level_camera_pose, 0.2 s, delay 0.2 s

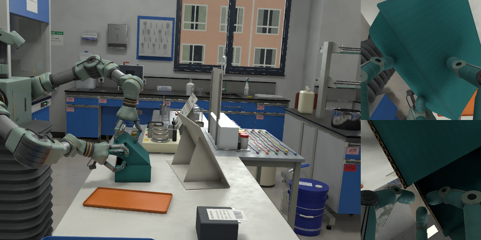R -204 436 1476, 88 29 38, 3 -83 56, 20, tips 0 -19 133, 15 9 133, -14 10 133. L -236 376 1585, -15 99 -2, 98 15 13, 90, tips 0 53 147, 46 -27 146, -45 -27 147. Base. Camera 1389, 1 17 98, 100 -5 0
R449609619588529538503417556020t500500500i500500500m500500500 L441594646485599498598515513090t500500500i500500500m500500500 B500500500

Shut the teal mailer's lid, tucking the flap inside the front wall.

R439606614584529546498417556034t500493500i506503500m492503500 Lt500501500i499500500
